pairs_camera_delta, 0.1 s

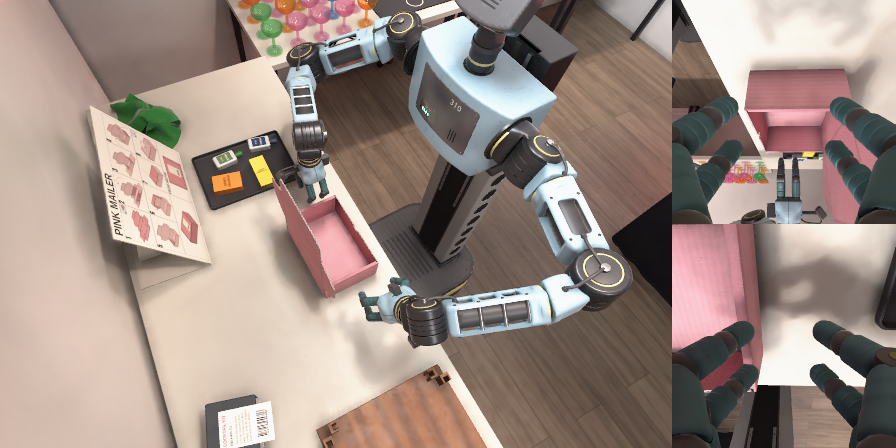R -69 -96 1158, -2 49 87, -47 -77 42, 40, tips 18 -28 131, 19 28 131, -19 28 131, -19 -28 131. L 105 165 962, -27 -5 96, -90 37 -23, 63, tips 19 40 131, 19 -40 131, -19 -40 131, -19 41 132. Base. Camera 1886, 2 -49 -87

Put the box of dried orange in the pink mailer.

R: position x=-10 y=-20 z=+1 rotation rx=-1.8 ry=-2.1 rz=+2.3 grip=+8 thumb thumb_x=+0 thumb_y=-6 thumb_z=+0 index index_x=+0 index_y=+6 index_z=+0 middle middle_x=+0 middle_y=+6 middle_z=+0 ring ring_x=+0 ring_y=-6 ring_z=+0 | L: position x=+0 y=+0 z=+0 rotation rx=-0.1 ry=+0.0 rz=+0.0 grip=+1 thumb thumb_x=+0 thumb_y=+1 thumb_z=+0 index index_x=+0 index_y=+0 index_z=+0 middle middle_x=+0 middle_y=+0 middle_z=+0 ring ring_x=+0 ring_y=+0 ring_z=+0
